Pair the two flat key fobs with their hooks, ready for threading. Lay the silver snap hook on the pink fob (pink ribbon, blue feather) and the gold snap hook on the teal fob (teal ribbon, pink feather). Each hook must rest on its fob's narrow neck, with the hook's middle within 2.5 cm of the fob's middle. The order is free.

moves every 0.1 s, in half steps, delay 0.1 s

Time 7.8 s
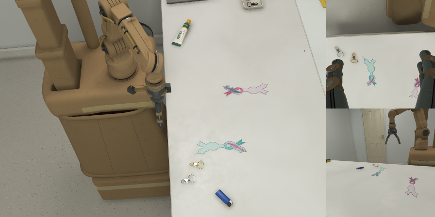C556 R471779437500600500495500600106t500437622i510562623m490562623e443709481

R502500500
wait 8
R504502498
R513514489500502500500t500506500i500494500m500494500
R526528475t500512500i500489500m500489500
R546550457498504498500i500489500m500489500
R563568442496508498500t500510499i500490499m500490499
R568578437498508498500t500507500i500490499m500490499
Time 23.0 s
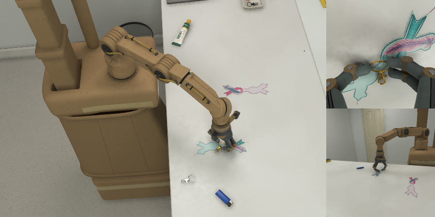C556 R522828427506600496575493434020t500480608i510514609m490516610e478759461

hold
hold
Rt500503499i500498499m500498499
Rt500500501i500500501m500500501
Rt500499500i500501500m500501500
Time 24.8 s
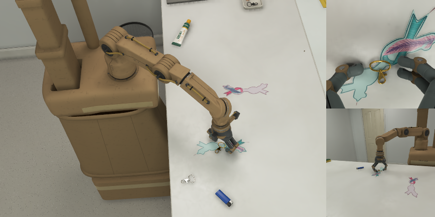C556 R522828427506600496575493434044t500470608i510528609m490529609e478759461

R500482500500510500500
R500478496502522500500
R491470487502540496500
R481462474499562494500
R475462464497572492500
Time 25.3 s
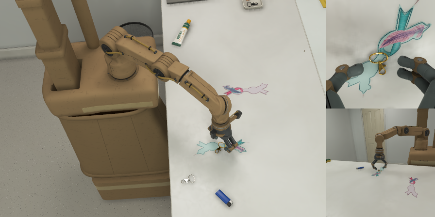C556 R521822425506600495562492422044t500470608i510528609m490529609e477755461

R468472455495574490500
R465484451497574488500
R463492449497574488500
R463498449497574486500
R465502449497574484500
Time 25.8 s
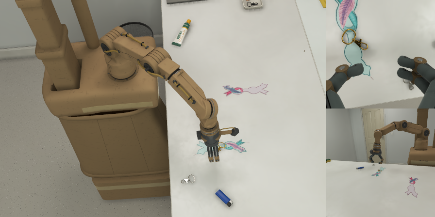C556 R513816413510599487496487401044t500470608i510528609m490529609e471746457

R465508449498574482500
R465516451500574482500
R468526455500572482500
R472534460500572480500
R481534474502558484500
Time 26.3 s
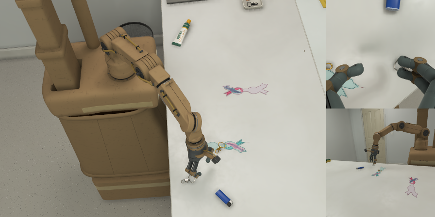C556 R503819399514596478431494428044t500470608i510528609m490529609e465747452

R493526487503536490500
R498516496502518496500
R500506500
R500500500498502500500
hold
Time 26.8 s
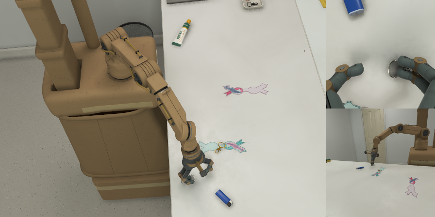C556 R500825395515596475411502454044t500470608i510528609m490529609e464750450

hold
hold
R504502502
R506506503
R508508503
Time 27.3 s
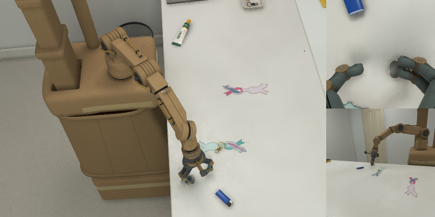C556 R500825395515595474411502454044t500470608i510528609m490529609e464750450

R508508503
R504510502
R502512500
R502512500
R500512502
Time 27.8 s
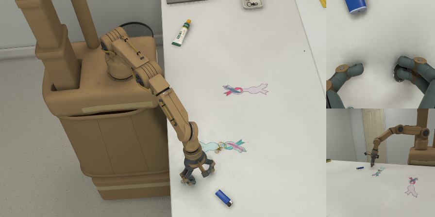C556 R502828396515595474411502454044t500470608i510528609m490528608e465752450

R500500500m500501502
hold
hold
R502500500
hold
hold
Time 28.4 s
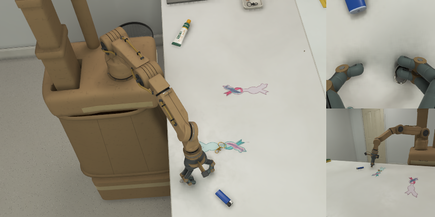C556 R502828396515595474411502454044t500470608i510528609m490529609e465752450

R501502506
R501504514500498500500
R500504524
R499502534502496500500
R498502542502494500500
R496502545500494500500
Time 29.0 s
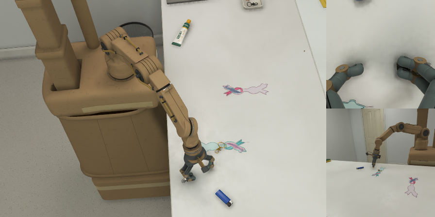C556 R501828401516596475412502452044t500470608i510528609m490529609e465747452

R497502536
R500502522
R501494508
R500486500502498500500
R502488498500488504500
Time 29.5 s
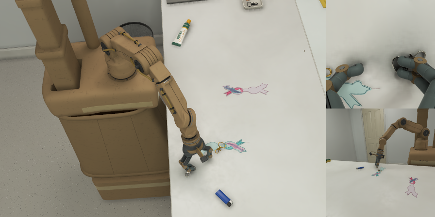C556 R501827408516596475414502450044t500470608i510528609m490529609e465740455

R502492498499476508500
R498494498499458514500
R496492498500442518500
R494492497502434520500
R490496497502434520500
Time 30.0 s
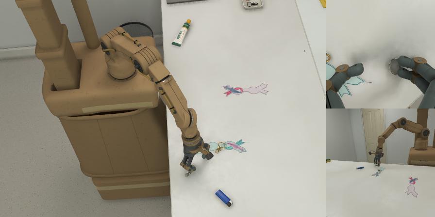C556 R500825408514597480433494426044t500470608i510528609m490529610e465740455

R490498497502434518500
R490500497503432516500
R490502497503432514500
R490502497503432514500
R490504497505432514500
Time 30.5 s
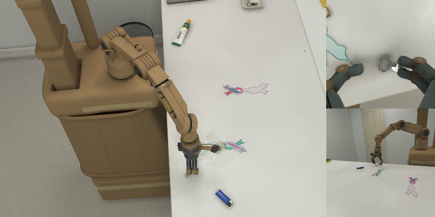C556 R497824407508599489493490401044t500470608i510528609m490529610e465745452

R492504497507432511500
R492504497507430509500
R492504497507434509500
R492502497507452507500
R496502498504470504500
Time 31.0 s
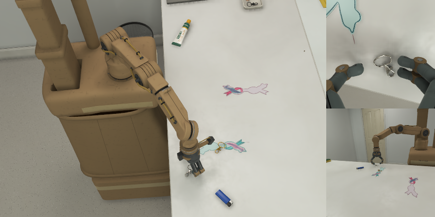C556 R494825406502600498555498417044t500470608i510528609m490529610e465753450

hold
R500500500500496500500
hold
hold
R502502502500498500500
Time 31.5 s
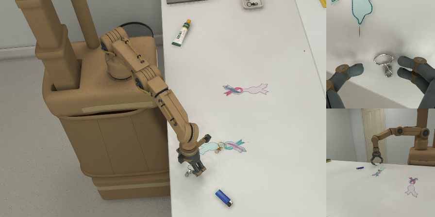C556 R493825406500600500566500425044t500470608i510528609m490529610e464756449

R504504500498488500500
R504508498498476500500
R506510497498470500500
R506510497498472498500
R504510498498482498500
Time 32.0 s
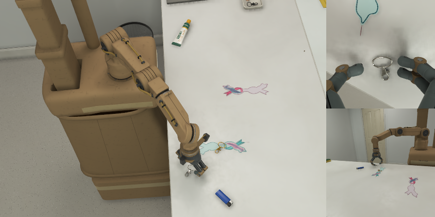C556 R494827406500600499577499436044t500470608i510528609m490529610e465757449

R502510498500494500500
R502510500
R500512500
R500512500
R500500500
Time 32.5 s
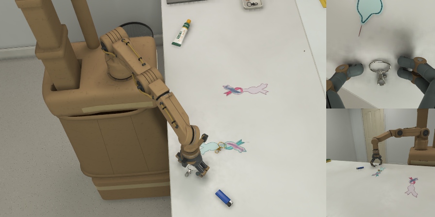C556 R495829405501600499582498443044t500470608i510528609m490529609e465760449

Rm500499500
hold
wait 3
Rt500504500i500497500m500497500
Rt500505500i500495500m500495500
hold
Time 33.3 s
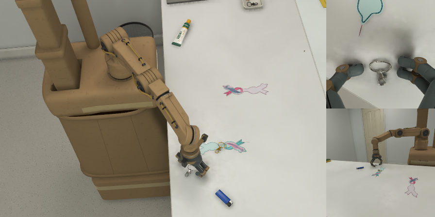C556 R495829405501600499582498443043t500471608i510528609m490528609e465759449

R502502500t500503500i500495500m500495500
R502504500t500502500i500495500m500495500
Ri500495500m500495500
Rt500502500i500495500m500495500
Rt500503500i500495500m500495500
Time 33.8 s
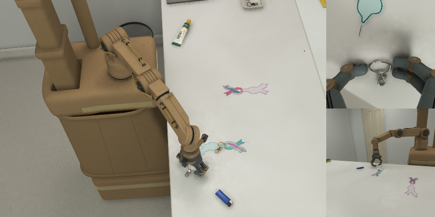C556 R495829405501600499582498443031t500476608i510521609m490521609e465760449

Ri500495500m500495500
Rt500504501i500495501m500495501
R500502500t500504501i500496501m500495501
Rt500499500i500498500m500501500
Rt500501499i500499499m500499499
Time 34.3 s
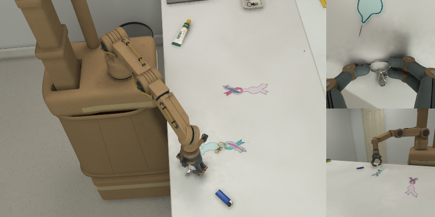C556 R495829406501600499582498443022t500479608i510515609m490515610e465760449

Rt500503498i500498498m500498498
Rt500503499
Rt500504499i500497499m500497499
hold
hold
R502496500
